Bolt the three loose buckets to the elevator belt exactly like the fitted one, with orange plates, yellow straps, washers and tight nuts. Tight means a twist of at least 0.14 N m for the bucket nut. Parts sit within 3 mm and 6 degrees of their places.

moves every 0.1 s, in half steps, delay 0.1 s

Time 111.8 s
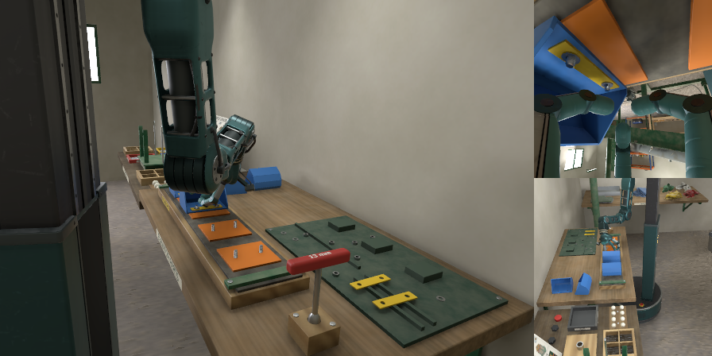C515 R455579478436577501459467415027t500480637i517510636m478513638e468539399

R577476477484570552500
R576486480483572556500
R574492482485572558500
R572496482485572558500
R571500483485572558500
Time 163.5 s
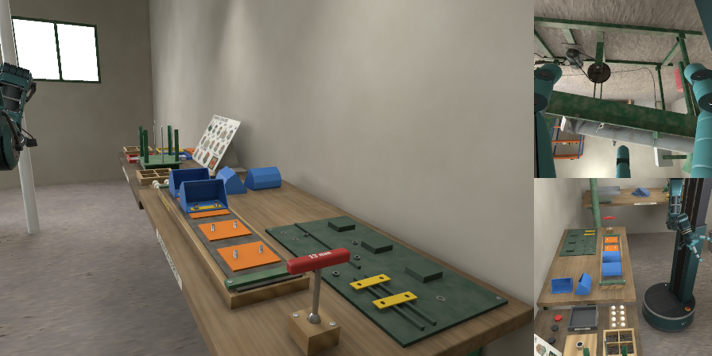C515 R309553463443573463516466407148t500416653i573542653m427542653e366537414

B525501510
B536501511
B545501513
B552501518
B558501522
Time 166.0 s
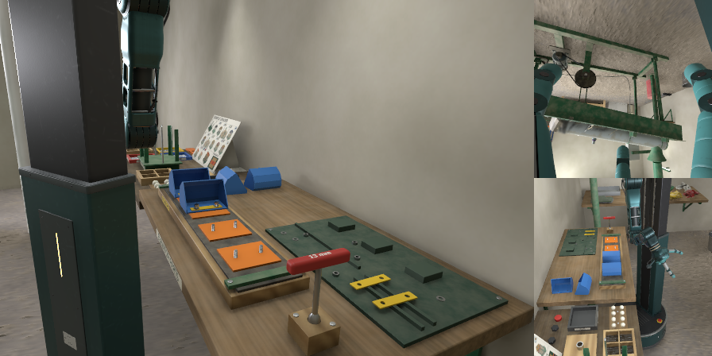C515 R343553521454573449540466415148t500416653i573542653m427542653e411537489

R508498502496506501500
R519498508489516502500
R535498516481530502500
R550496524472544504500
R567494530466558507500
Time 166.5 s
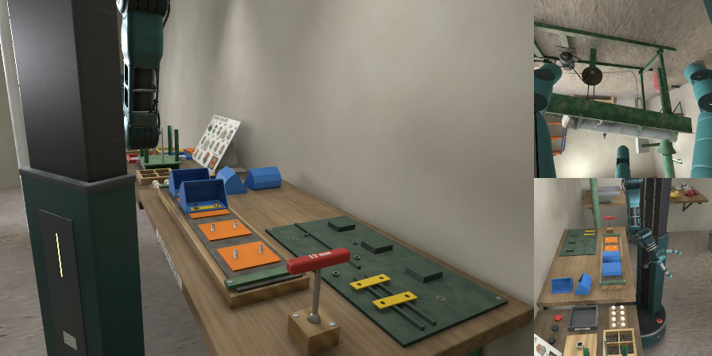C515 R347553523448569450530460413148t500416653i573542653m427542653e413537487

R576494534459568509500
R582494535457574511500
R582492535457574511500
R580492535458574513500
R578492534458576513500
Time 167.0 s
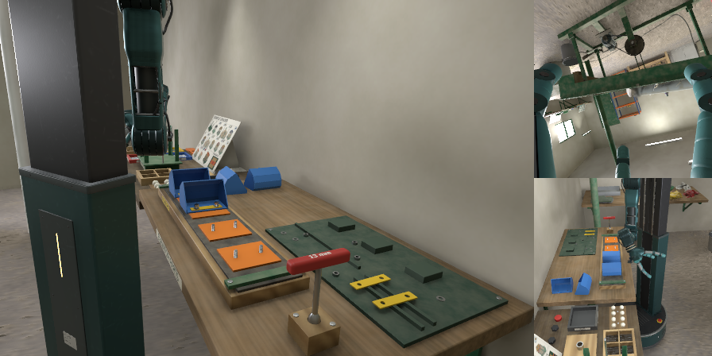C515 R366550532416547472483430431148t500416653i573542653m427542653e423539478

R578492534458576513500
R578492534460574513500
R576492534462576516500
R574492533463576516500
R576490534463578516500
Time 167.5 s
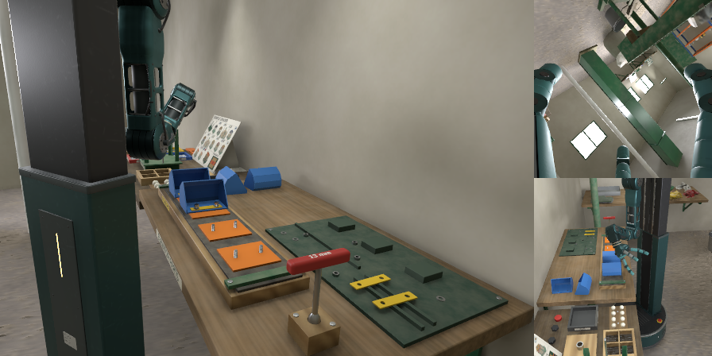C515 R388547543408532524463408484148t500416653i573542653m427542653e423540468

R576490536463578518500
R575488540467578519500
R574484544471578520500
R573480547475578521500
R574476552479578522500
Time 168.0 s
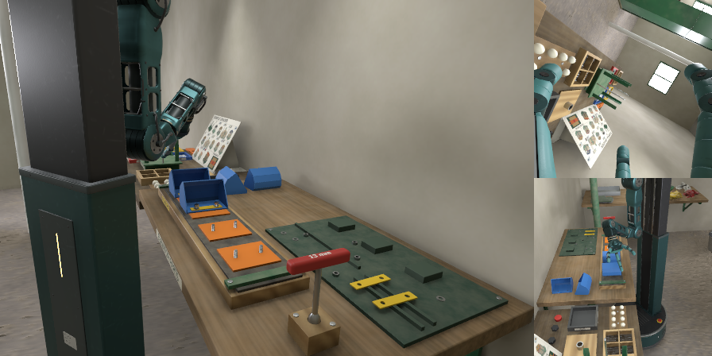C515 R412544556444535575493408538148t500416653i573542653m427542653e422540466

R574474554482578525500
R574470554486578527500
R571470555485578529500
R571470557487578532500
R571474557486576536500
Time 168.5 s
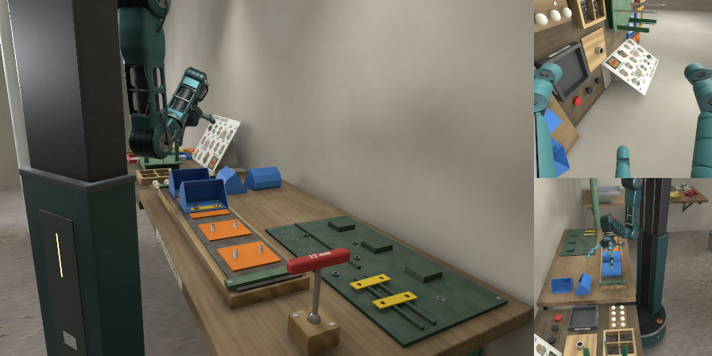C515 R433536571497541591545419538148t500416653i573542653m427542653e427539478

R571478557485576538500
R571484557483576539500
R571488555483576539500
R575496550479576538500
R576502544475576539500
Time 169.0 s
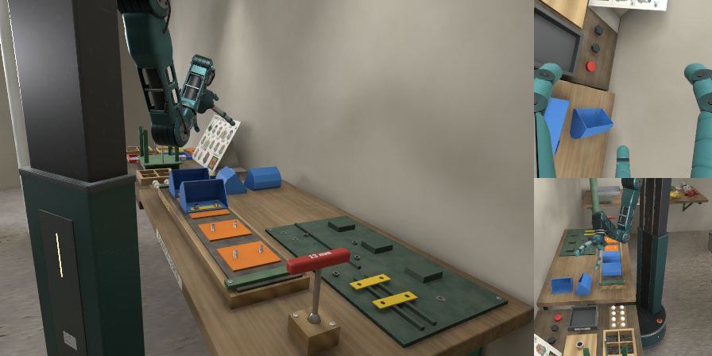C515 R452532585536558573582443504148t500416653i573542653m427542653e432535498

R578506536471574536500
R580510528467574536500
R576512515462574532500
R575510505460574532500
R569504503463570528500
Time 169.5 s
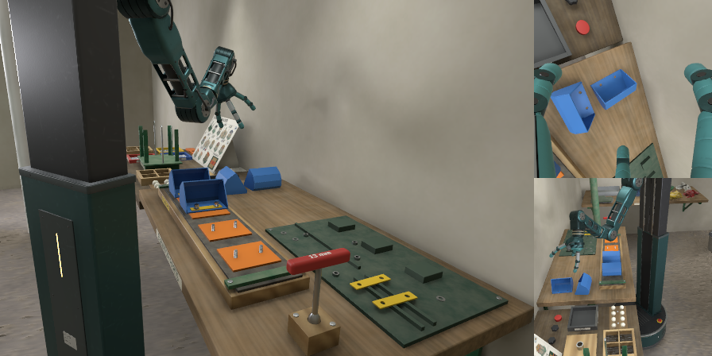C515 R473535592546587520583466456148t500416653i573542653m427542653e444518524

R564498508470566524500
R557496513477558519500
R547496517486550515500
R535498516491538510500
R520500511497522505500
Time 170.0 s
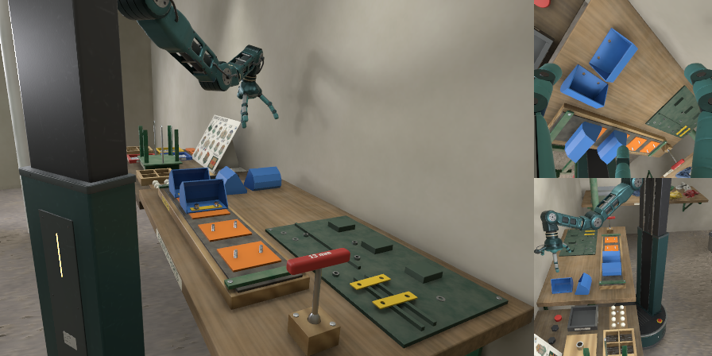C515 R490534594520594473551466421148t500416653i573542653m427542653e459490540

R509500504500510502500
hold
hold
hold
hold
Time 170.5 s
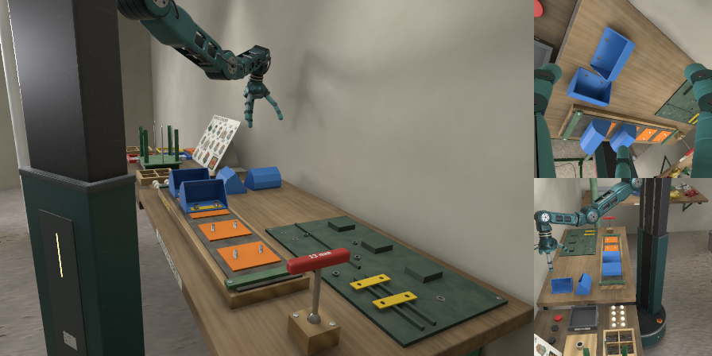C515 R492534595517594470545466418148t500416653i573542653m427542653e461488540

hold
R500508500e500506500
R500520500e500520500
R500534500e500534500
R500544502e500540500
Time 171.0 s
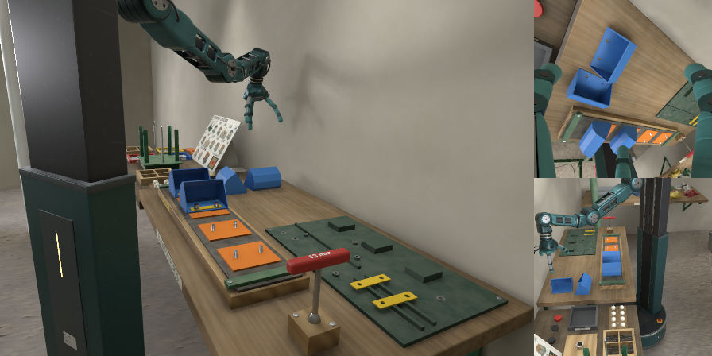C515 R492538595517594470546466418148t500416653i573542653m427542653e461490540

R500552502e498544500
R500548500e500544500
R500544498e500542500
R500536500e500540500
R500540500e500542500
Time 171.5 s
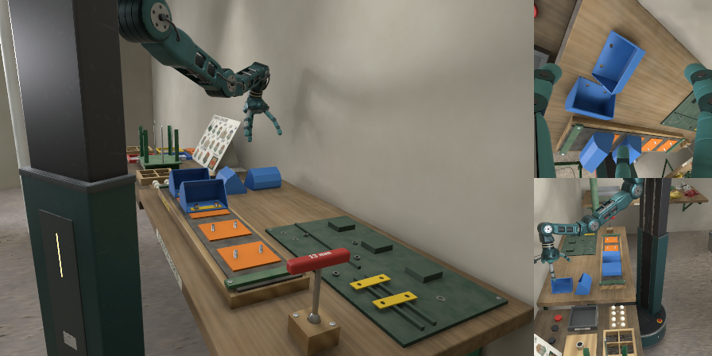C515 R492551595517594470546466418148t500416653i573542653m427542653e460501540

R500542500e500542500
R500542500e500540500
R500538500e500540500
R500540500e500540500
R500536500e500540500
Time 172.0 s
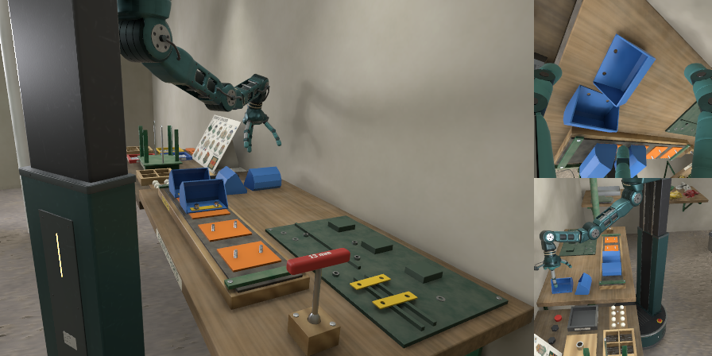C515 R492562595517594470546466418148t500416653i573542653m427542653e460512540

R500540500e500542500
R500540500e500542500
R498534500e500538500
R500520500e500528502
hold
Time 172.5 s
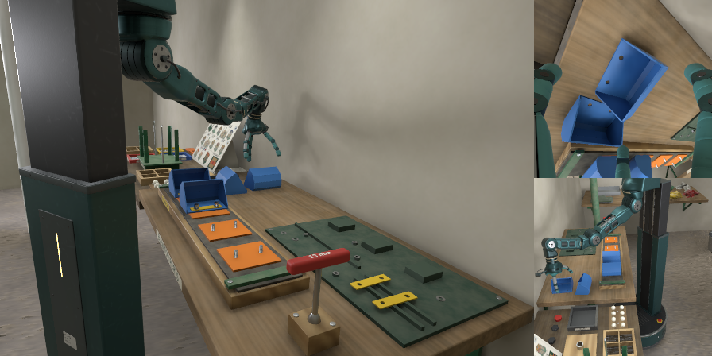C515 R492572595517594470546466418148t500416653i573542653m427542653e460523540

hold
hold
hold
hold
R500514498
R499526496500498500500
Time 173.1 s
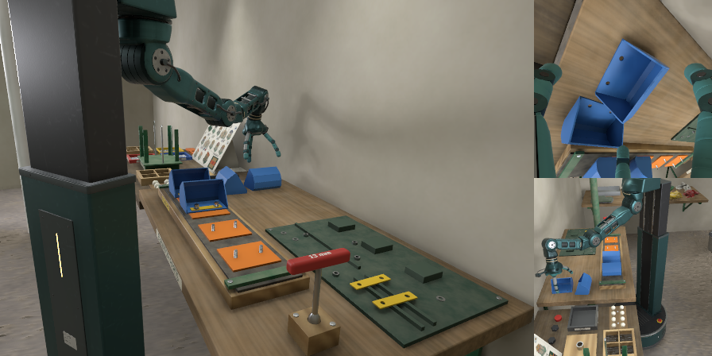C515 R492572595517594470546466418148t500416653i573542653m427542653e461525540

R502540492
R504548493500498500500
R505552489
R507546487
R507536487
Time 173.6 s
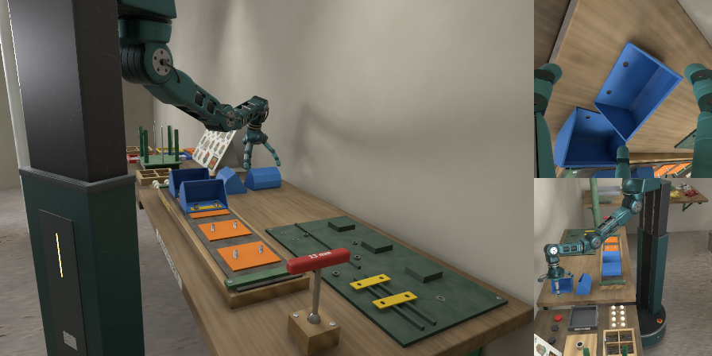C515 R493582593517594470547466419148t500416653i573542653m427542653e460530538

R504526491
R503514497
hold
hold
Rt500503500
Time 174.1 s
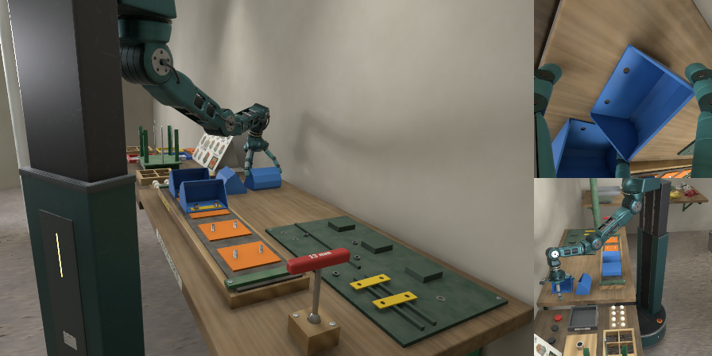C515 R494588591517594470547466419148t500417653i574543652m426543652e460532536

Rt500509500
Rt500512500
Rt500505501i497498501m503498501
Rt500501502i489494504m511494504
Rt500506503i481489505m519489505
Rt500513503i475485506m525485506
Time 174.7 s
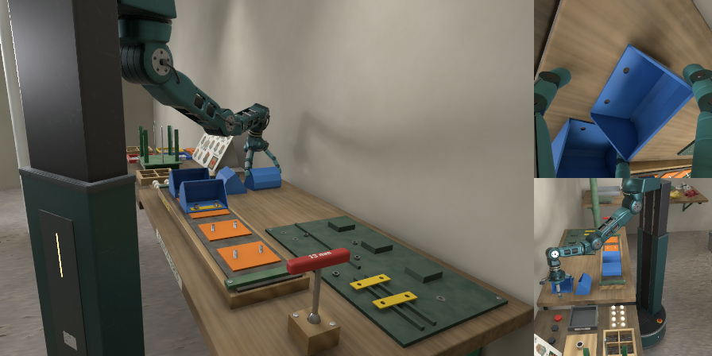C515 R494588591517594470547466419142t500426654i571541653m429541653e460532536

Ri476486505m524486505
hold
hold
hold
hold
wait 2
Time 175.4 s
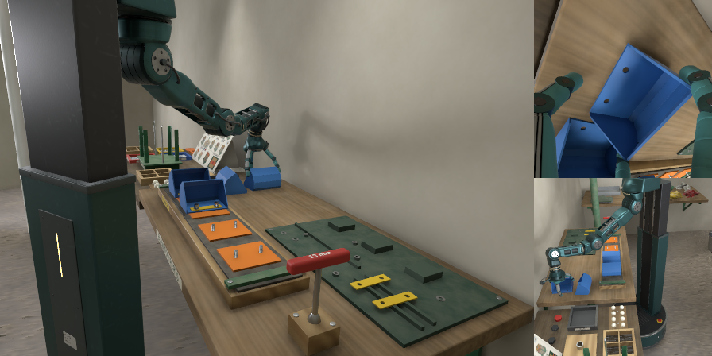C515 R494588591518594470547465419129t500439657i568539654m432539654e460532536

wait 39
R500492500
R500484498
hold
R500494500
hold
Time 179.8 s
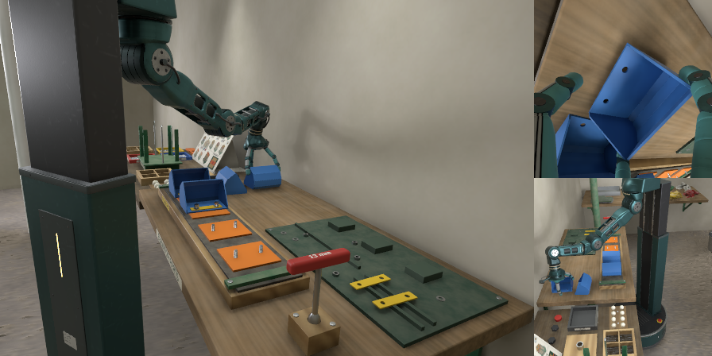C515 R494586591517594471547466419129t500439657i568539654m432539654e460533536

hold
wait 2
R500492500
R500482500e500480502
R500472500e500466502
R500462500e500458500
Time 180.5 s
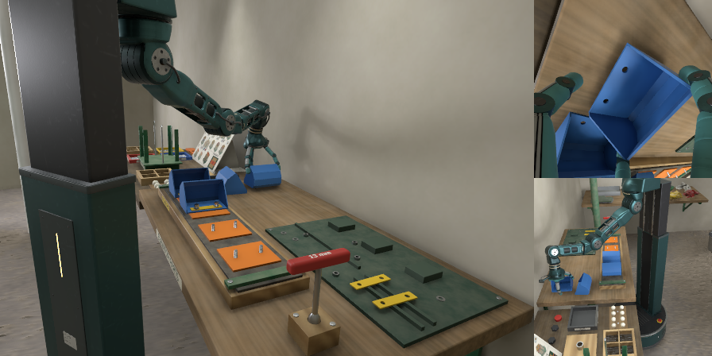C515 R494584591517594470547466419129t500439657i568539654m432539654e460531536

R498454498e500456500
R500444500e502452502
R500446500e502454502
R500452500e500456502
R500458500e500456500
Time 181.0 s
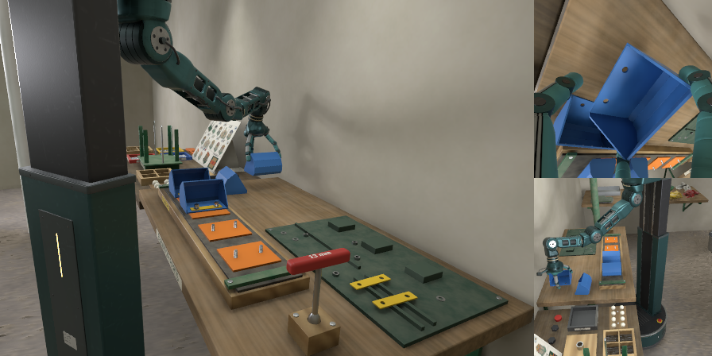C515 R494571591517594471547466419129t500439657i568539654m432539654e461519536

R500456500e500456500
R500458500e500456500
R500456500e500456500
R498456500e500456500
R500456500e500456500
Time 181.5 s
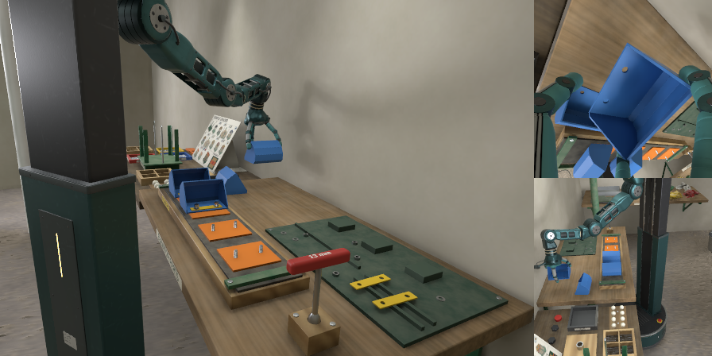C515 R494558591517594471547466419129t500439657i568539654m432539654e461505536

R500456500e500456500
R500458498e500456500
R500456500e500456500
R500456500e500456502
R500456500e500456502
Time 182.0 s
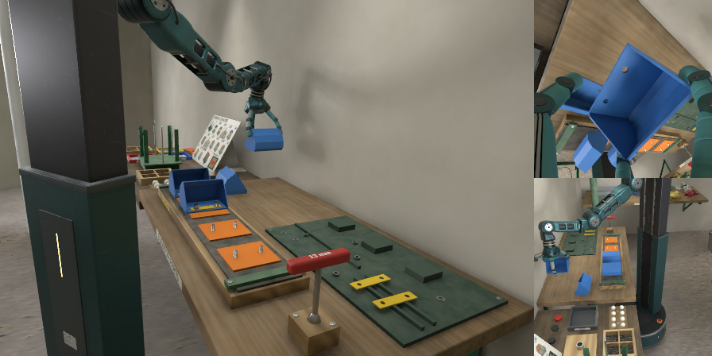C515 R494548591517594471547466419129t500439657i568539654m432539654e461495536

R498462500e500458500
R498472500e500462500
R500486498e500478500
R500496498
hold
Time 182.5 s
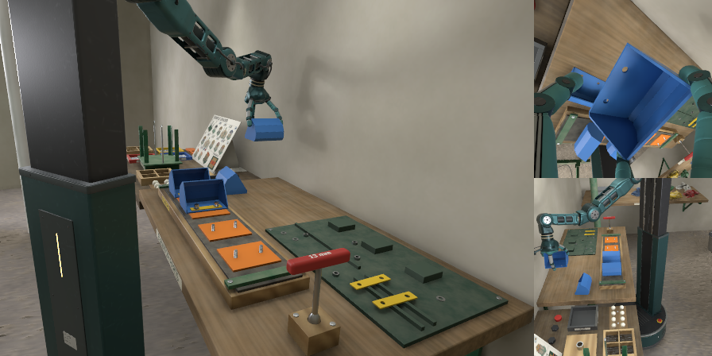C515 R494539591517594471547466419129t500439657i568539654m432539654e460485536

hold
hold
hold
hold
R506500493501494496500
R514504485502488492500
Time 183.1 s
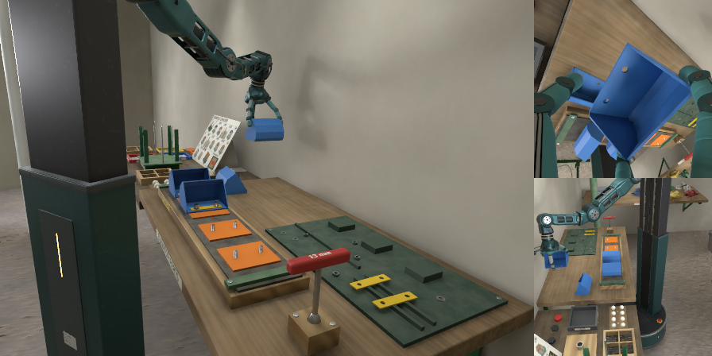C515 R494539591519594471548466419129t500439657i568539654m432539654e460487536

R528510467501478486500
R542512450503466480500
R552514432502454472500
R558514417502446466500
R554514408498440465500
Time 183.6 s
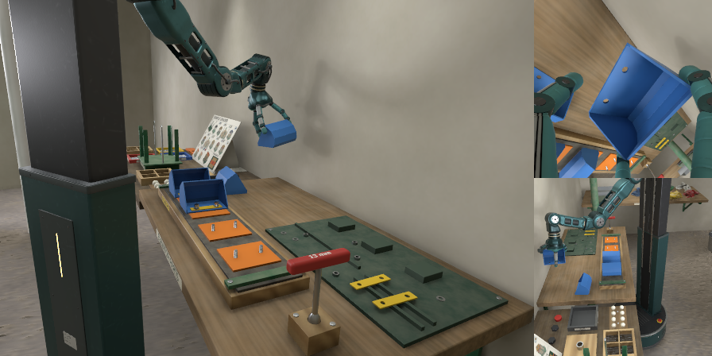C515 R507543576546587485565455438129t500438657i568539654m432539654e457505521

R549510402494436464500
R539508400490436465500
R531506398487434466500
R525504401485434466500
R518502404483436467500
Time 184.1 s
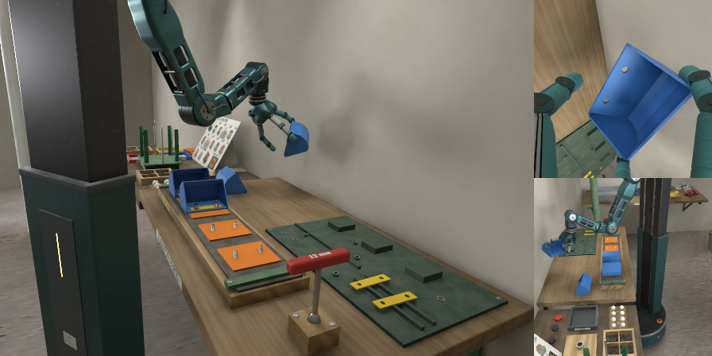C515 R517545552570570513571432482129t500438657i568539654m432539654e450521500

R509502406478438470500
R501502408476438472500
R490504408474440478500
R482506408471442481500
R474508406469442485500
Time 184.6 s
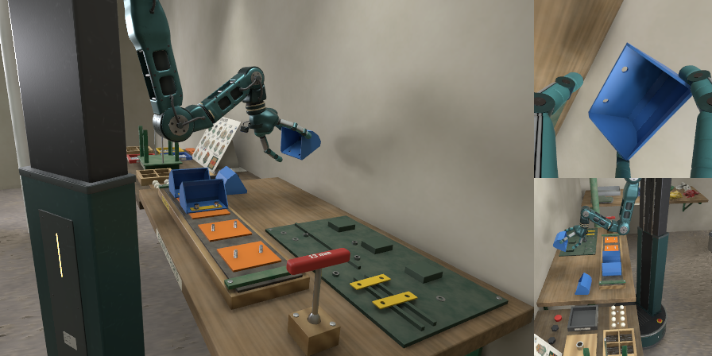C515 R517546527569559542548419534129t500438657i568539654m432539654e438529479

R470510407466442488500
R464510408465444492500
R459512409466446494500
R455514408466446498500
R450516406462446504500
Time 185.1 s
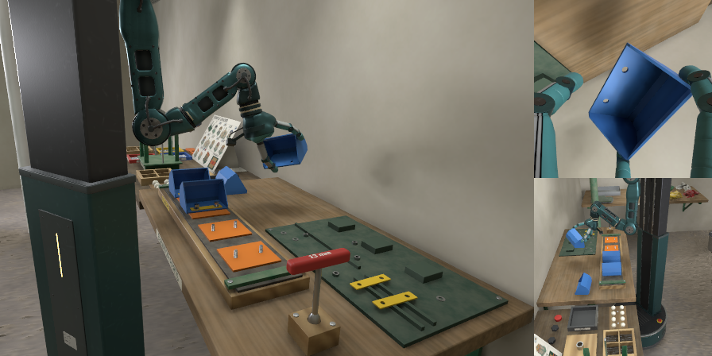C515 R507549501547569555512433574129t500438657i568539654m432539654e427530471

R445518407463446508500
R440520410464448512500
R435524415467450517500
R430528420470452522500
R426536430476456525500
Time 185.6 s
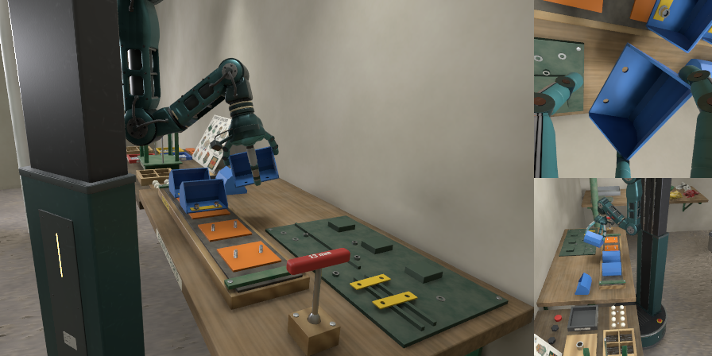C515 R489555476513588545477459588129t500438657i568539654m432539654e421530471

R428544438479460528500
R445556455485470521500
R468560470491480512500
R485550484494488507500
R495532495
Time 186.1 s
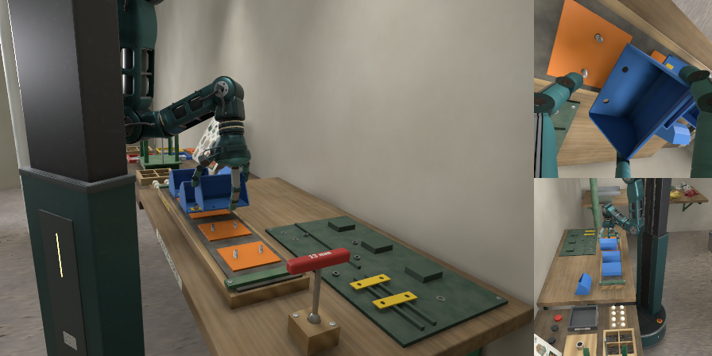C515 R474569463485594532459465584129t500438657i568539654m432539654e415530472

R500516500
hold
hold
R500498500
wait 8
R503498488
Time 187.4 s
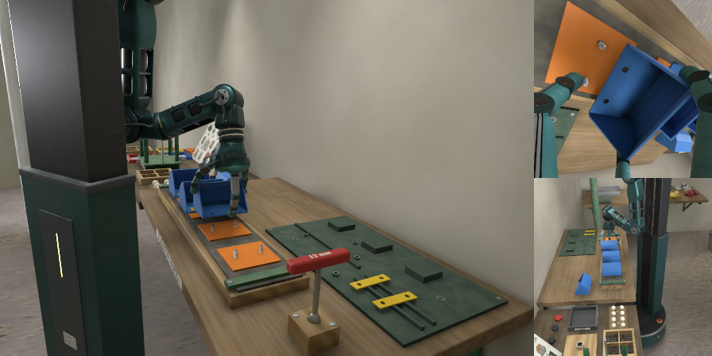C515 R474572463485594531458466584129t500438657i568539654m432539654e413530473

R504498474498500500500
R507498461498498500500
R508500455498498500500
R507506469
R503512488
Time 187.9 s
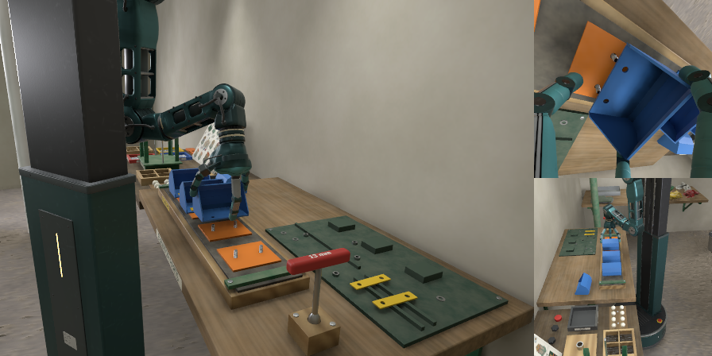C515 R475572455485594530457467584129t500438657i568539654m432539654e416530473

R500514498
R500514500
R498512500
R500510500
R500508500
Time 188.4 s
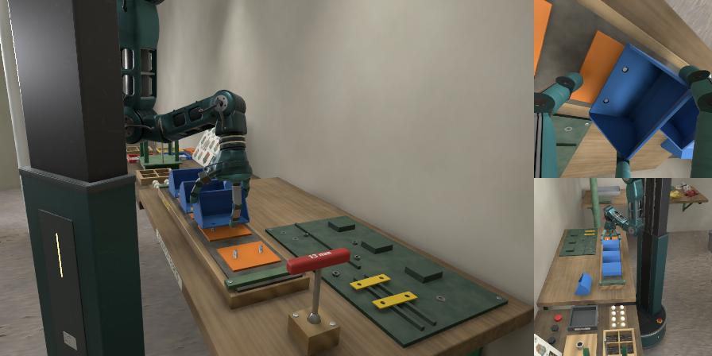C515 R475575453485594529457467584129t500438657i568539654m432539654e416530473

hold
hold
hold
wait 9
R500506500
R500514500
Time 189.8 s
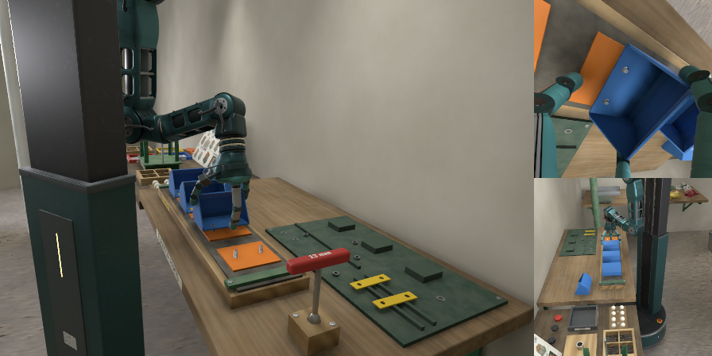C515 R475576453485594529457467584129t500438657i568539654m432539654e416530473

hold
R500502500
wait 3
Rt500499500i479488505m521488505
Rt500494499i486492504m514492504
Rt500487498i496497502m504497502
Rt500481497i503501500m497502500
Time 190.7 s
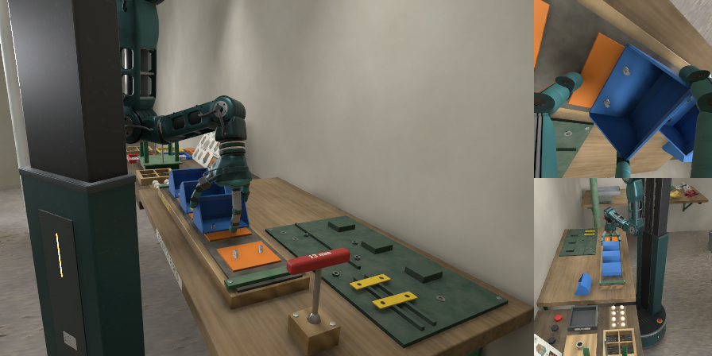C515 R476578453485594530457467584131t500437657i569540654m432539654e416530473

Rt500485497i504502499m496502499
Rt500490497
hold
hold
hold
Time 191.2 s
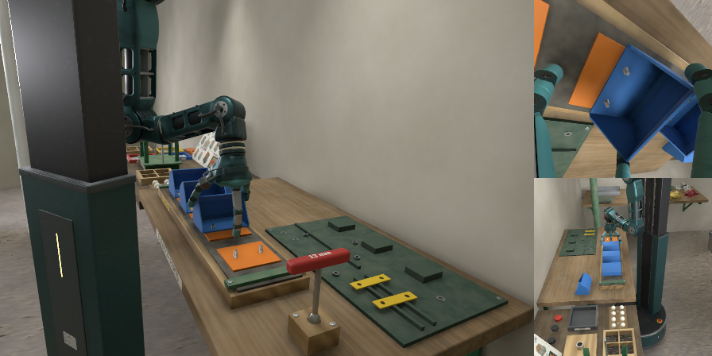C515 R475578453485594529457467584148t500416652i573542652m427542652e416530473

R503490497
R504476493t500504500
R509458486t500510500
R517446477498500500500t500513500
R542444467495500497500t500510500
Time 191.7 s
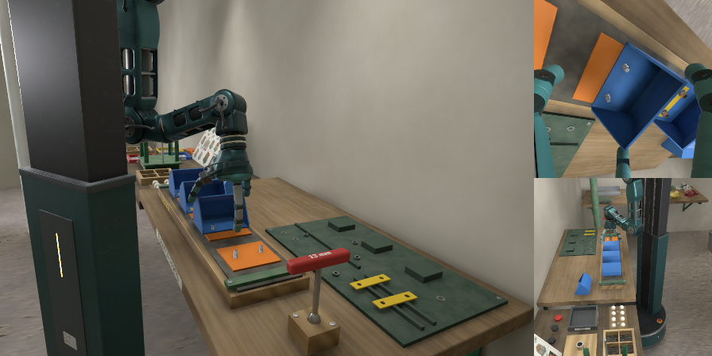C515 R476573452485594529457467584148t500421652i573542652m427542652e418530473

R570448454493498496500t500507500
R590456447493498496500t500505500
R601468443491500496500
R606478440487500495500t500503500
R607484442487500493500
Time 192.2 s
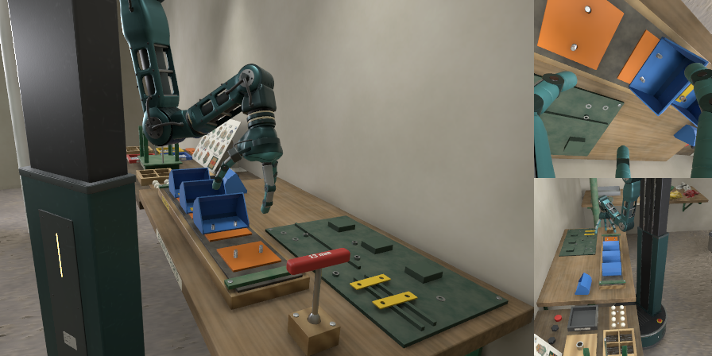C515 R499560437488597522456475586140t500434652i573542652m427542652e445527462

R609486445488500491500t500502500
R609490447488500491500t500502500
R609494445487500493500t500502500
R611496445487500493500
R611498445486500491500t500501500
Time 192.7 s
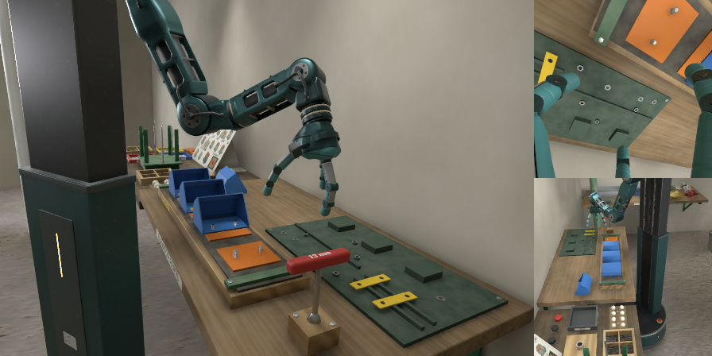C515 R525557423493599512455486588138t500437652i573542652m427542652e463519455

R606500448486500491500
R592500455487500493500t500497500
R574502464491500494500t500494501i493496503m507496503
R550502477493500494500t500492500i498499500m502499500
R530502486495500495500t500499500i494497500m506497500
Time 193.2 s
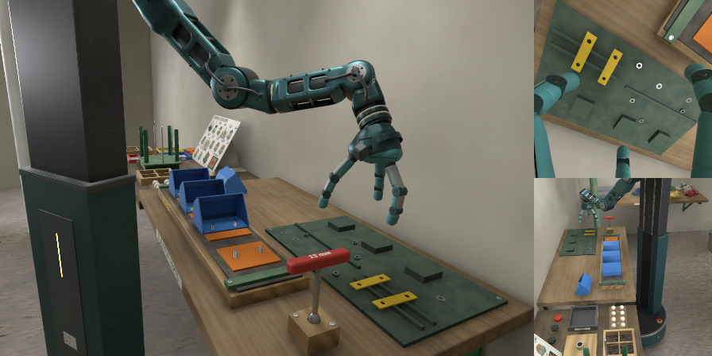C515 R552557410498600502454497589138t500434653i572542653m428542653e483502448

R513502495t500505500i493496499m507496499
Rt500506500i492495499m508495499
Rt500504500i492495499m508495499
Rt500502499i491495499m509495499
Rt500502500i490494500m510494500
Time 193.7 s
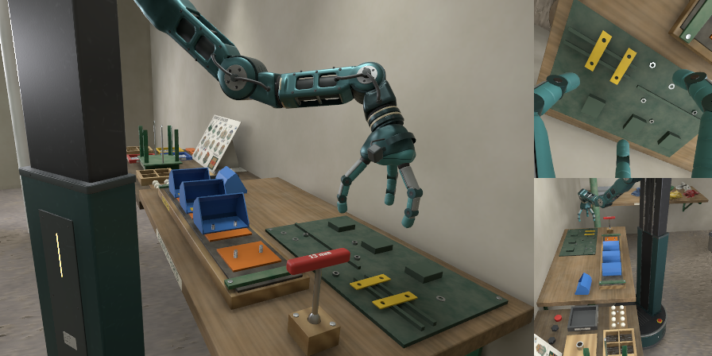C515 R556557408500600500454500589119t500436653i560535653m440535653e486499447

R500502500t500504500i489494500m510494500
R500508500t500506500i489494500m511494500e500506500
R500520500t500507500i489494500m510494500e500520500
R500534500t500507500i489494500m510494500e500534500
R500546500t500507500i490494500m510494500e500542500
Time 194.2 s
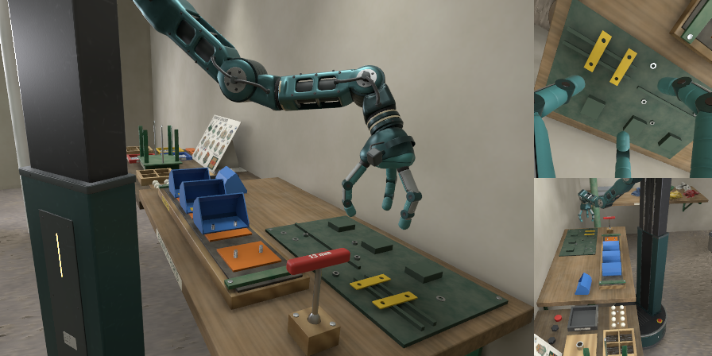C515 R556561408500600500454500589087t500444652i543525652m456525652e486503447

R500550500t500507500i490494500m510494500e500542500
R500546500t500509500i490494500m510494500e500540500
R500540500t500512500i496498500m504497500e500540500
R500540500t500512500i496498500m504497500e500540500
R500540500t500502500i497498500e500540500
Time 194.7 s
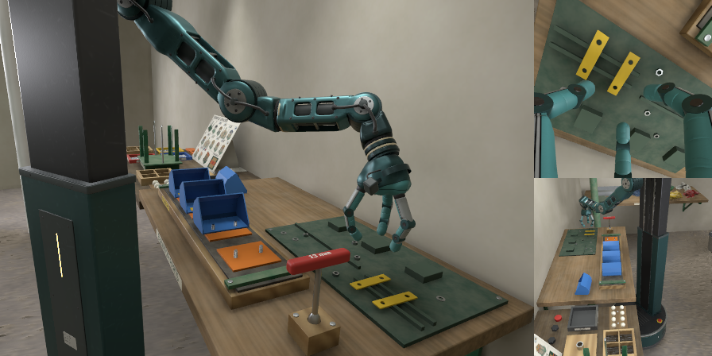C515 R556572408500600500454500589060t500456653i531518652m469518652e486512447

R500540500t500506498i488493496m512493496e500542500
R500540500t500512496i482489493m519489493e500544500
R500540500t500504501i502501501m498501501e500544500
R498532500t500499501i505503502m496503502e500544500
R500516500t500497502i511506504m489506504e500528500
